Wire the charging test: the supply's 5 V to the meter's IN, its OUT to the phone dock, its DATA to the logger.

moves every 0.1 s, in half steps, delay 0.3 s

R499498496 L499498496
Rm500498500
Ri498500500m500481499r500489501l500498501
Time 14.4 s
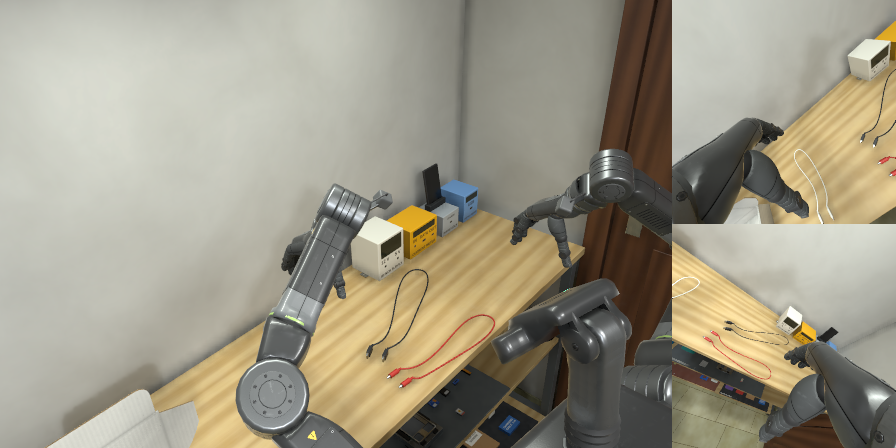C531 R591669490500600500438500578096t515488623i521606624m504606625r487607622l472604602e667670471 L482664469500600500562500422096t515512623i521394624m504394625r487393622l472396602e469651384

Ri496500500m500456485r500458494l502476507
Ri495500500m502444462r502436467l506446496
Rm502457456r503448447l507438468
Ri498500500m502481468r502475456l504461454
Rl502488462
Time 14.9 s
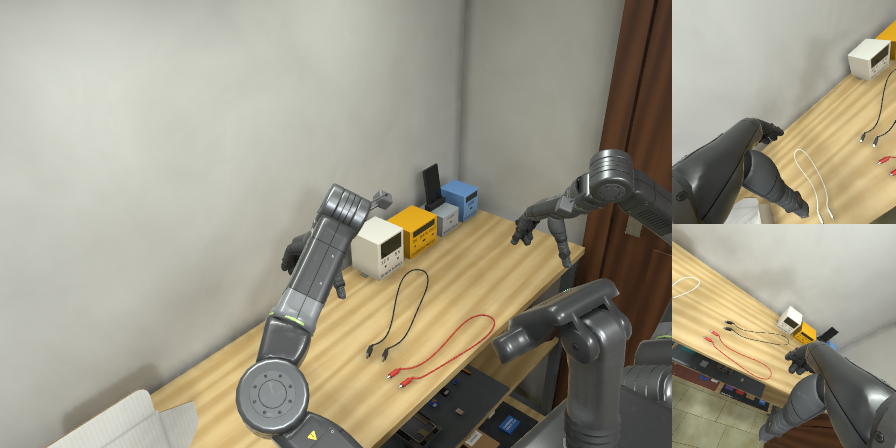C531 R591670490500600500438500578087t515488623i518605624m504574618r487579621l473591608e667670471 L482664469500600500562500422096t515512623i521394624m504394625r487393622l472396602e469651384

Rm500499494
Ri499499500m500500495r500501495l501500494
R493506497t500506501i499494501
R481520495500500502500t500511501i500489501
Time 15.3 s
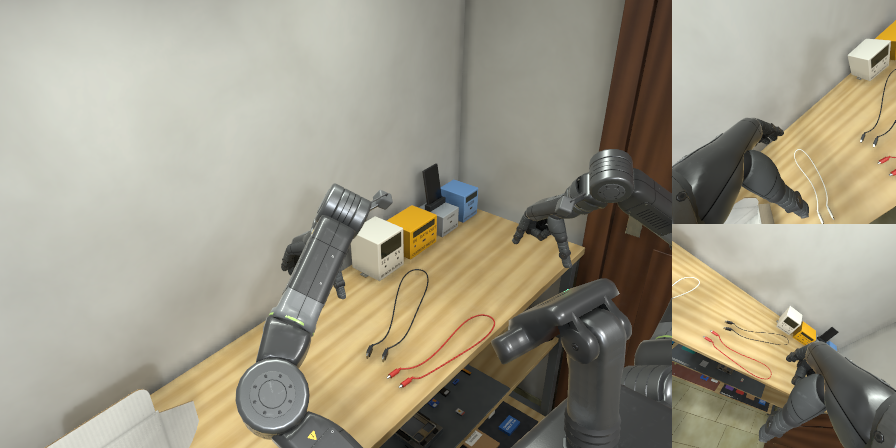C531 R591670490500600500438500578072t515488623i516605624m506544578r490539571l479539562e667670471 L482664469500600500562500422096t515512623i521394624m504394625r487393622l472396602e469651384

R466538494498500502500t500512501i500486499
R454552494497500505500t500511499i500487493
R444560493495500505500t500510494i500487485
R440564494495500507500t500512486i501488484
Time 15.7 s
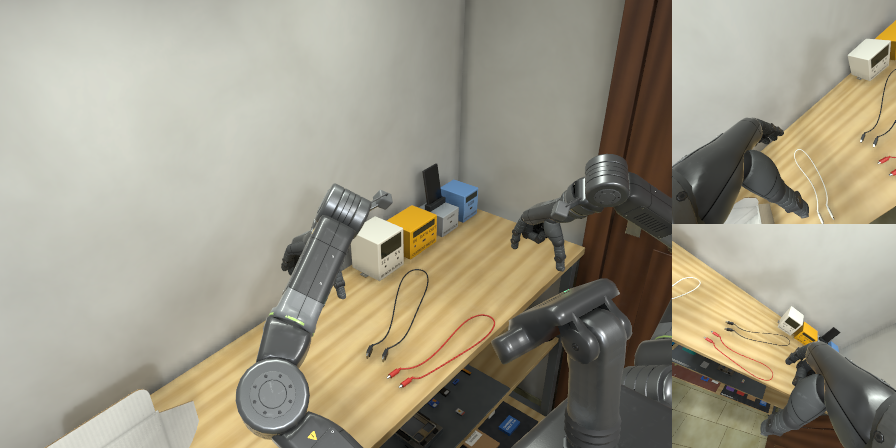C531 R588673490499600500438500578059t515496624i515596625m506544574r490540567l479539560e667670471 L482664469500600500562500422096t515512623i521394624m504394625r487393622l472396602e469651384

R440566494495500507500t500511484i501489490
R440566492495500507500t501510488i502489496
R440564492495500509500t501511494i501490500
R440564492495500509500t501510498i501495500e478498514
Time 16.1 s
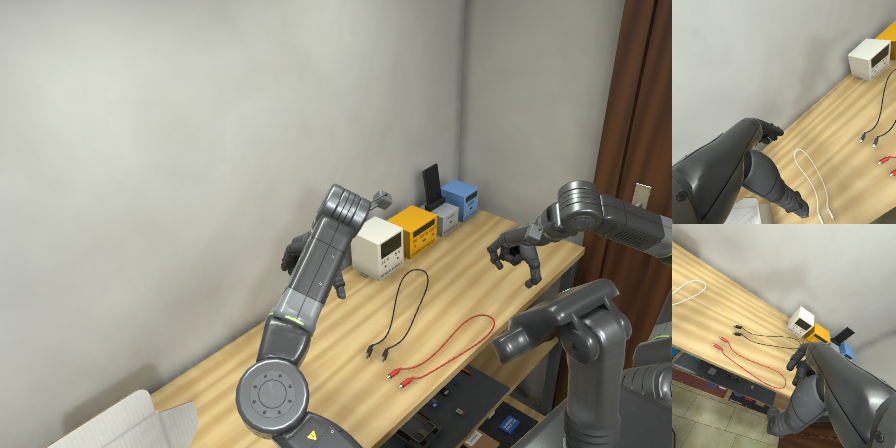C531 R576686489496600496438500578035t516511616i516578609m506544574r490540567l479539560e665672473 L482664469500600500562500422096t515512623i521394624m504394625r487393622l472396602e469651384

R440566494495500509500t501510499i500496500
R440564494495502509500t500502499i501496498m500500499r500500498l500500499
R440564492493502509500t500496500i500498500m501500500r500500499l500501500
R438564493493500509500t501500500i500499500l500500501
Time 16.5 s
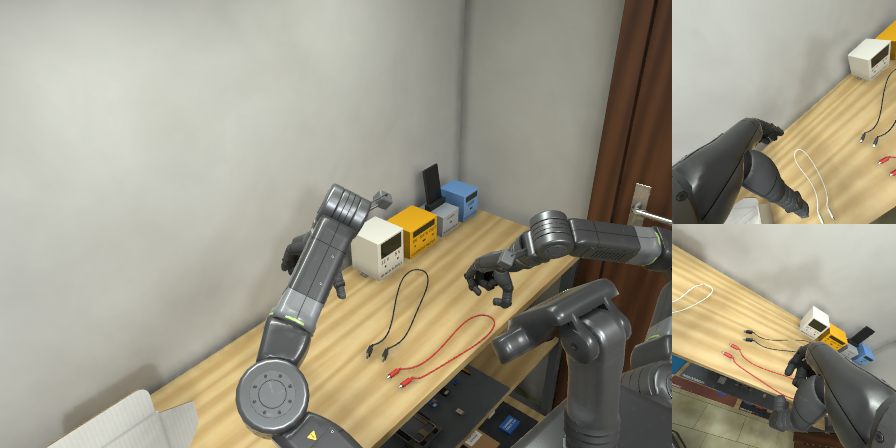C531 R562702488490599492438500578017t517524607i517568608m506544574r490540567l479539559e659672478 L482664469500600500562500422096t515512623i521394624m504394625r487393622l472396602e469651384

R438564494493500509500t501503500m500500501l500500501
R438564494494500511500
R438564494494500511500t500502499i501497499m499500500e453508522
R438564494492502512500t500507497i501492496m500500497r500500498l501500498
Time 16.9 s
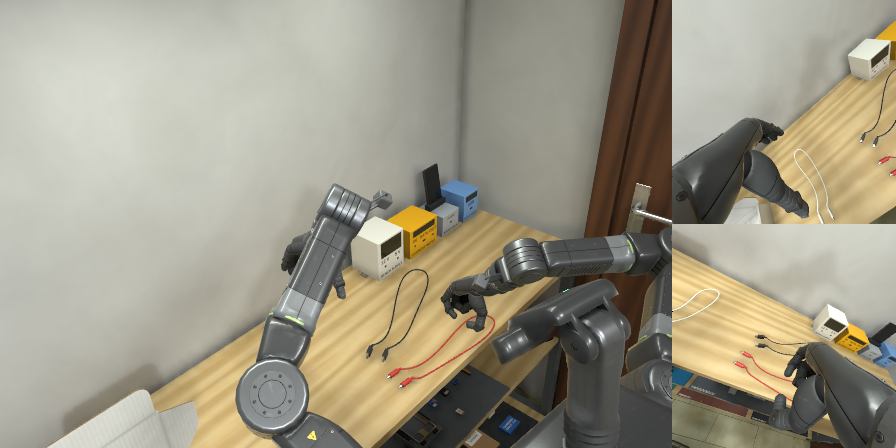C531 R551714487485598487438501578016t517524607i517566608m507544574r490540566l479539560e653673481 L482664469500600500562500422096t515512623i521394624m504394625r487393622l472396602e469651384

R440564494492502512500t499502499i500498499m500500499r501500500l501500500
R442568494492502512500t500500501i500503501m500500501r500500501
R449566497494500511500i499505502l500500501
R457566497495500509500
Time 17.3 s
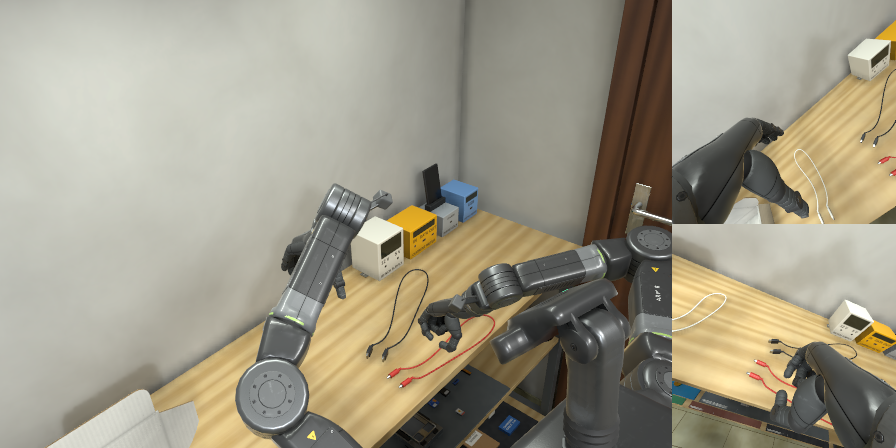C531 R537728486478596481438501579008t518530605i518561606m506543573r490540565l479539559e643675486 L482664469500600500562500422096t515512623i521394624m504394625r487393622l472396602e469651384

R471556497497502507500
R485544496
R494526499
R498510498
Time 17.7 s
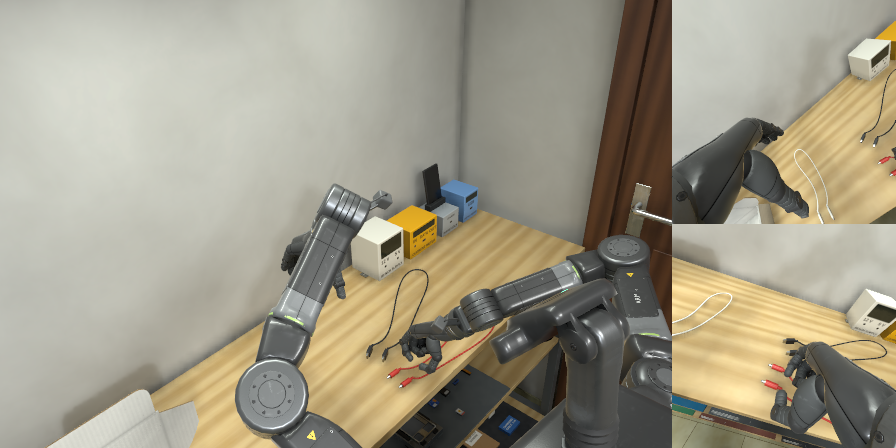C531 R527744485471593477438501579011t518528606i517566607m506543575r490540566l479539560e633684491 L482664469500600500562500422096t515512623i521394624m504394625r487393622l472396602e469651384

hold
hold
hold
hold
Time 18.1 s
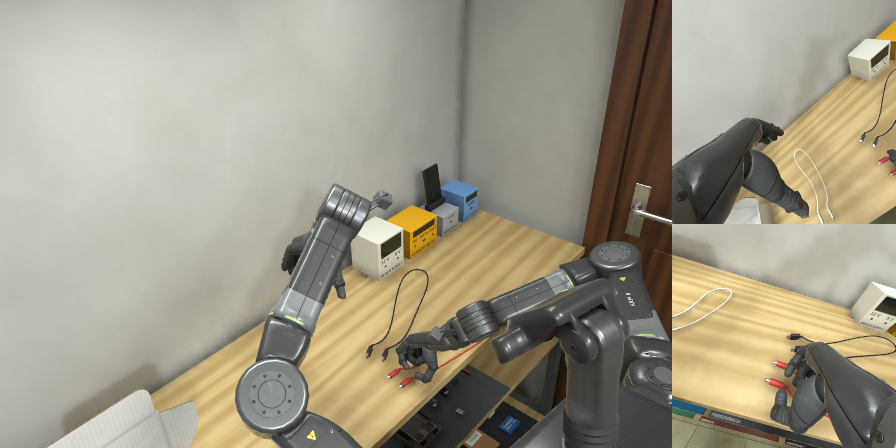C531 R526747485470593477439500579011t518528606i517566607m506543575r490540566l479539560e632686491 L482664469500600500562500422096t515512623i521394624m504394625r487393622l472396602e469651384

hold
R502496498e500492500
hold
R499496496
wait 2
R496506501500496500500
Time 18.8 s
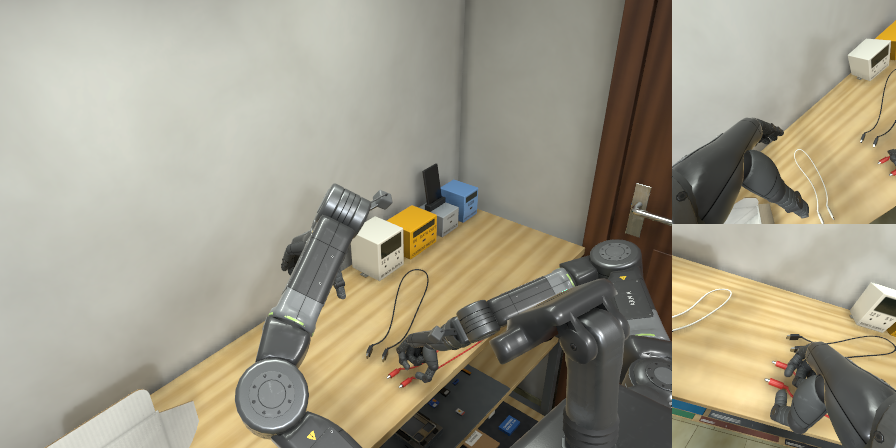C531 R526747485470593477439500579011t518528606i517566607m506543575r490540566l479539560e632685491 L482664469500600500562500422096t515512623i521394624m504394625r487393622l472396602e469651384

R492522501500492500500
R488532502500490500500
R490532502500490500500
R492526499
